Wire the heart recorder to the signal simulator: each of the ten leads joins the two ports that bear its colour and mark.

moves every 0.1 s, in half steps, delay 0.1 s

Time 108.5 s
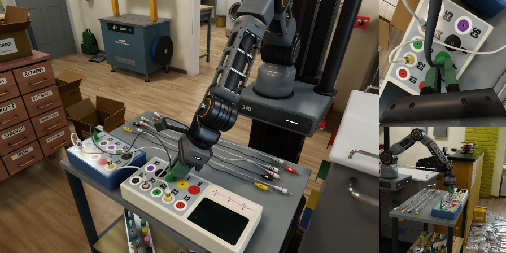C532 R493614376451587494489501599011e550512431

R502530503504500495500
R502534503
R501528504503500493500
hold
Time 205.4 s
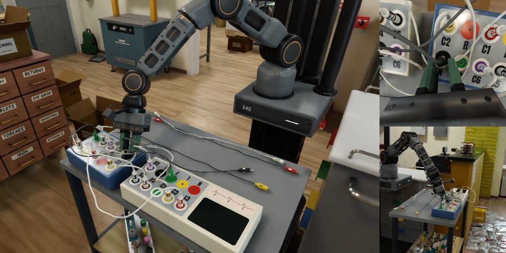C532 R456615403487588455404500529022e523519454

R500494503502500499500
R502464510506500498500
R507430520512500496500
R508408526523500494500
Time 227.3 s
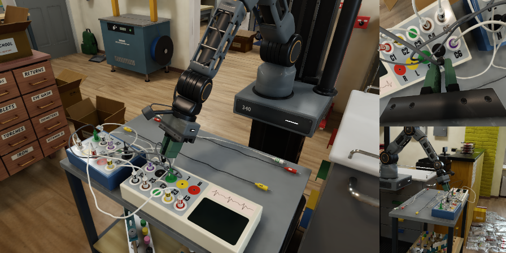C532 R487609387464588470435500576011e546504445

R500504500
hold
hold
R499498498
R494498492498500501500
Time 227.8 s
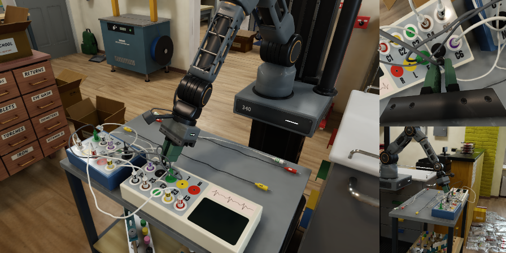C532 R487611387464588470435500576011e545505444

R491498484
R490498482500500503500
R490498482
R493500490
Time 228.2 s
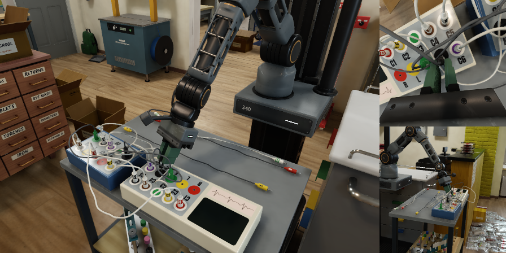C532 R485611384463587469435499576011e545506443

R498504497
R500504500
R500506500
R500510500
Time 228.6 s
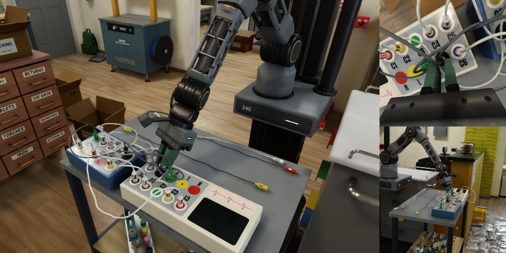C532 R484611383462587469435499576011e544507442

R500514500
R500516500
R500520500
hold
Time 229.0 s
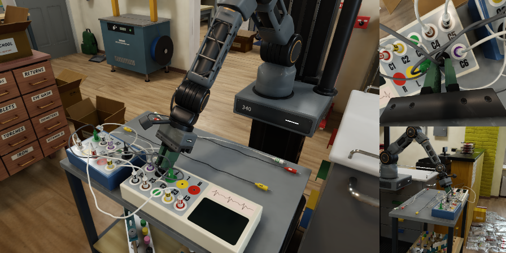C532 R484613383462587468435499576011e543508441

R500514500
hold
hold
R502520503503500498500
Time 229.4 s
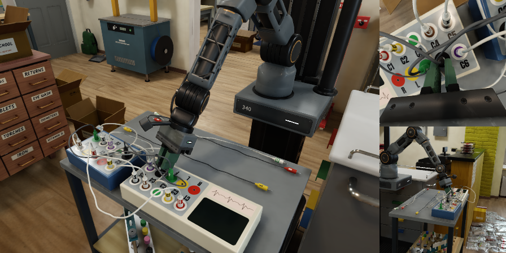C532 R484614383462587468435499576011e543508441

R502528503505500497500
R503536505507500495500
R505544507507500493500
hold
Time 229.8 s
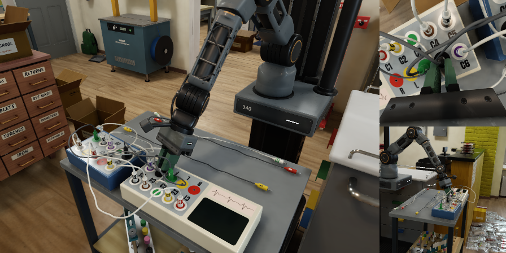C532 R485615383462587468435499576011e543509440

R503532505
R502516503505502497500
R501500502503502498500
R500498500
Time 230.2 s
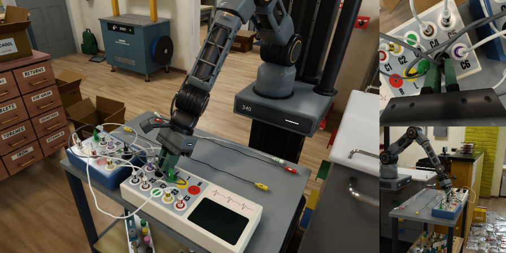C532 R485616383462587468435499576011e542509440

R500496500
hold
hold
R500498500498500501510
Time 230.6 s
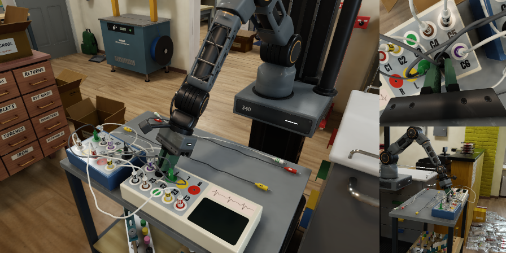C532 R485615383463588469435499576011e543509440

hold
hold
hold
R501500502
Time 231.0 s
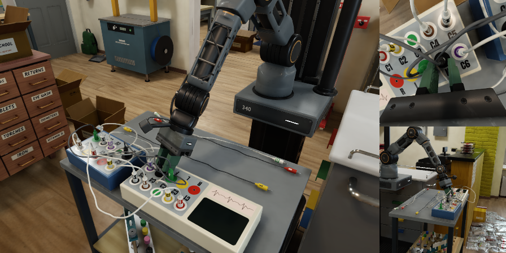C532 R485615383462587469435499576021e543509440

hold
R503480505505500497500
R512446511509500491500
R519420516513500484500
R523412518520500476500
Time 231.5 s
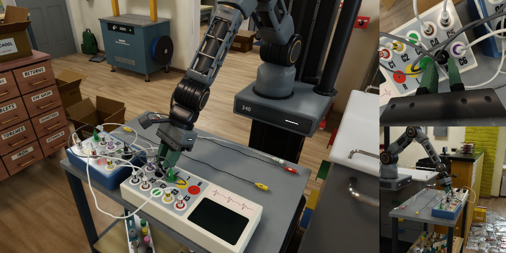C532 R485612384464589471436499576021e545506443

R521412517524500471500
R525414514525500470500
R534426513524504471500
R546442510522512472500
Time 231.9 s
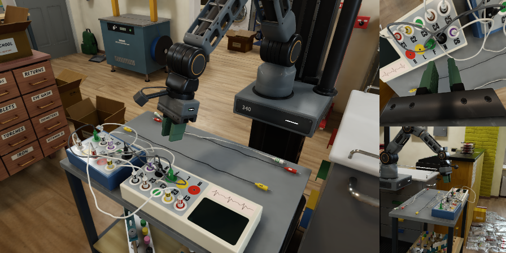C532 R491591388483598487435499576021e550499448

R557464504519520475500
R558484499516526477500
R558500496516528477500
R556512493513528476500
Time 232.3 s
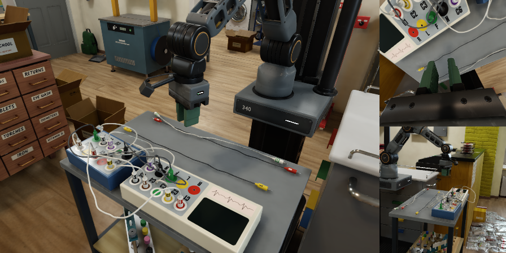C532 R502582389501600501446500584021e552498447

R555518491511528478500
R552520491510526476500
R551522489509526474500
R549522490509528474500
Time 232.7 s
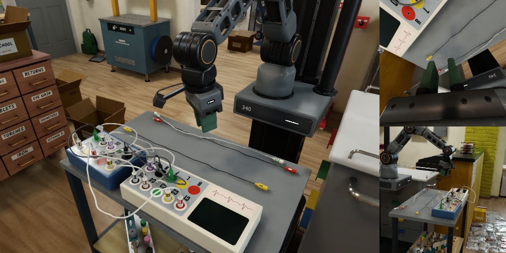C532 R514585387519598508464500593021e552501444

R549522490507528475500
R549524490504526475500
R549524490502526474500
R548524491502528474500
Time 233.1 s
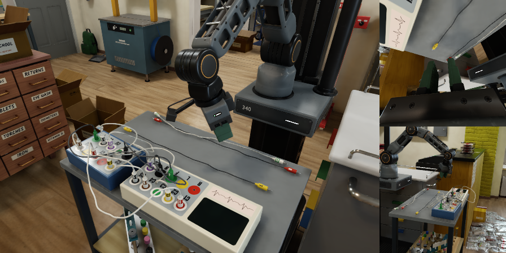C532 R525590385539592507484500599021e551504441

R548526491502528474500
R545526491499528474500
R543528492497526475500
R543530492497526475500
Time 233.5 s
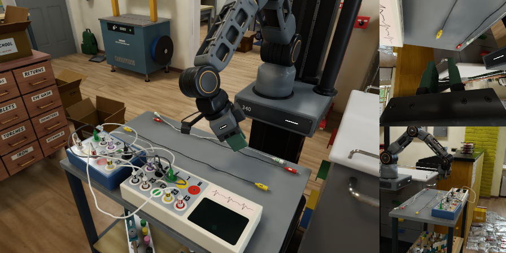C532 R534595383554584499502500600021e549506439

R542532490496528473500
R539532493494528475500
R535536495493528476500
R534538493490528475500
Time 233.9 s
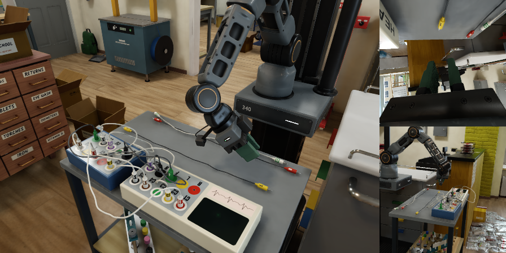C532 R543602381568572485522500597021e547508437

R530542494490526475500
R527546496490528478500
R519552496489528481500
R513560498490524482500
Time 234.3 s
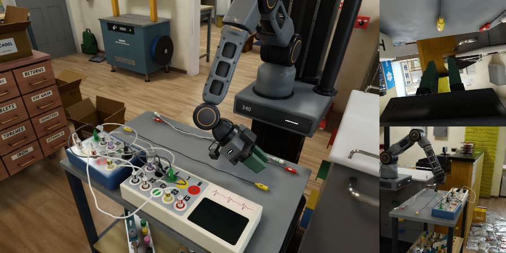C532 R550611380575557466541500591021e543514435

R506552498495516489500
R502526499497508495500
hold
hold
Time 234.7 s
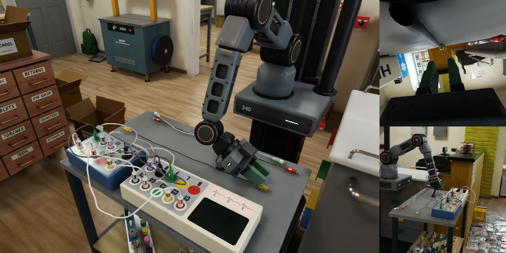C532 R553622379574547451555500583021e539522431

hold
hold
R503508505501502502500
R505516507501504502500
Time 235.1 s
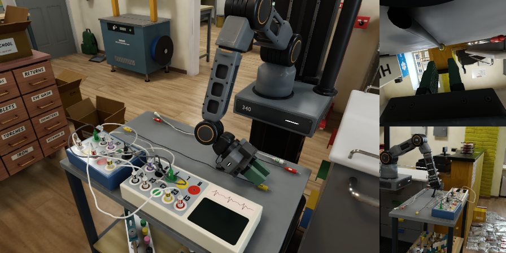C532 R553622379573547451555500583021e539522431

R503520505500504500500
R501518502
R500514500
R500510500
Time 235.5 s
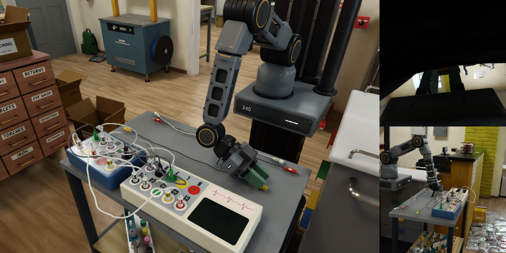C532 R553626380572547449557500582021e538524431

R500506500
hold
hold
hold
R500500500500500500487
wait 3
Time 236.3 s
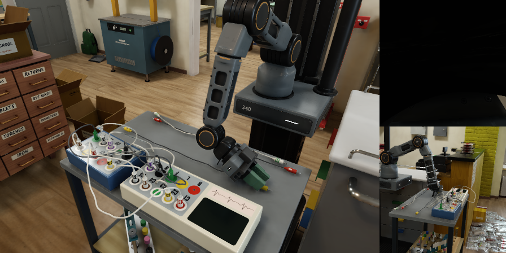C532 R553627380572547449557500582021e538525430

hold
hold
R500480500501498502500
R500448500503496505496
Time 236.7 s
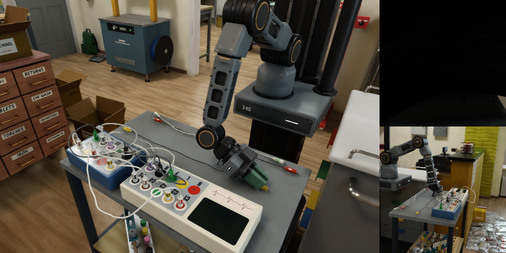C532 R553627380572547449557500582011e538525430

R500424497507490510500
R500416497511482516500
R501418494513478522500
R498424494513476525500
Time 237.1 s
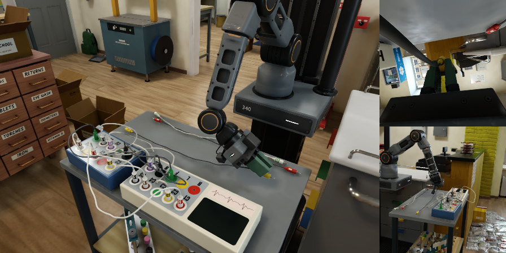C532 R553613380572555457551500586011e545512435

R495428493513476525500
R493430493513476525500
R488430494511476526500
R483432493508476526500
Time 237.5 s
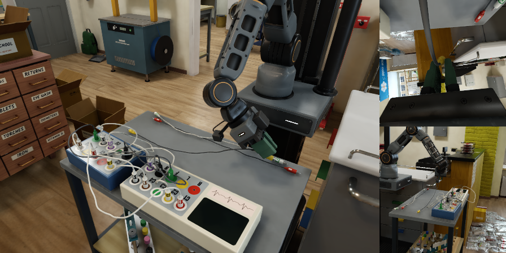C532 R553597378565572476535500594011e554502441

R475438493507476527500
R468442493507476527500
R459448494504476527500
R452458494504476527500
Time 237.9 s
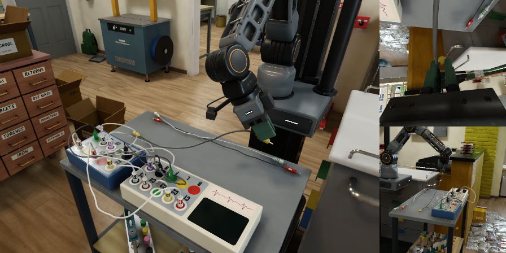C532 R547583377552585491518500598011e559497444

R447468493502478528500
R444478493502478528500
R442484494501476529500
R441492495498476528500
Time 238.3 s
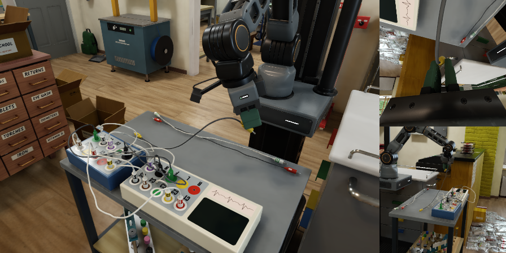C532 R538576376537593499503500600011e559498443

R442498497498476528500
R442502497497476527500
R441504495495476528500
R442506497492476527500
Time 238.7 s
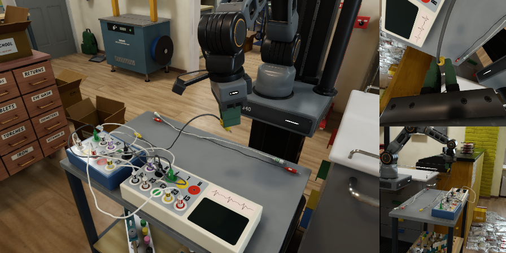C532 R523574375514599503482500598011e558499442

R442512497492478527500
R443520498492478527500
R447530498489476527500
R454540498488476525500
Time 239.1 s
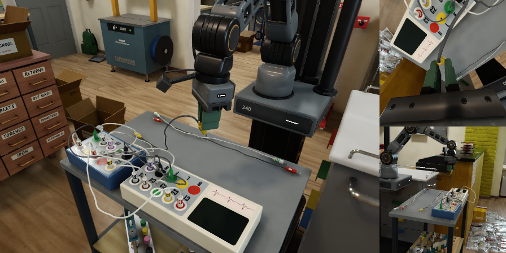C532 R511577374494600498465500594011e557499442

R463552499487478526500
R473566499485482528500
R483578500483488529500
R489588498483494529500
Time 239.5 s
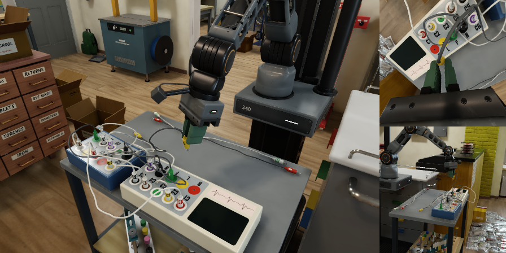C532 R502588373476596486450500587011e556500442

R495588496486498525500
R497580495490500514500
R499556496495500506500
R499526498
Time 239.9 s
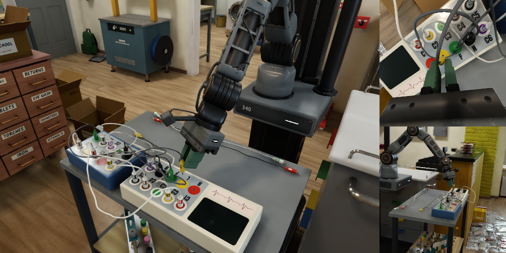C532 R500606373460589476448500585011e554504437

hold
hold
hold
hold
